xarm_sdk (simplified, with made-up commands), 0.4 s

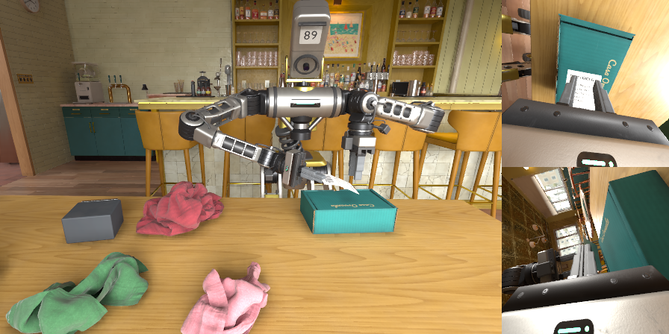R 433 -5 139, 67 73 -13, -9 -9 -99, 0. L 431 99 152, 1 0 -100, 100 4 1, 30. Base. Camera 1204 -210 402, -96 0 -28, 0 100 0
right.set_servo_cartesian([432.6, -4.8, 139.1, -97.2, 0.2, -42.3])
right.set_gripper_position(0)
left.set_servo_cartesian([431.2, 98.9, 152.1, 179.7, 0.1, 92.4])
left.set_gripper_position(236)
base.move(0.0, 0.0, 0.0)

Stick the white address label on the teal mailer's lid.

right.set_servo_cartesian([433.0, -10.7, 114.8, -97.2, 0.2, -41.8])
right.set_gripper_position(2)
left.set_servo_cartesian([430.6, 90.1, 134.2, 179.7, 0.1, 92.9])
